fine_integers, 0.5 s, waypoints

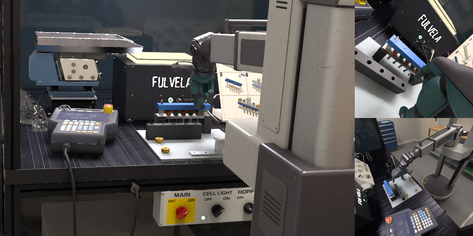R 751 54 118, -3 -15 -99, 99 -14 -1, 37, tips 15 11 122, 16 90 122, 6 36 87, -9 31 78, -18 32 70. Base. Camera -930 640 509, 93 -29 -23, -28 -96 6
75063,5359,11804,22914,20008,-1855,3741,1521,1066,12201,1560,8993,12193,612,3620,8720,-908,3139,7797,-1842,3206,6975,0,0,0

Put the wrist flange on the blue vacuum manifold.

64140,3812,10210,23065,18040,-3764,2399,1523,1516,12205,1516,7631,12270,611,3602,8751,-917,3130,7748,-1744,3262,6985,5,-1,0
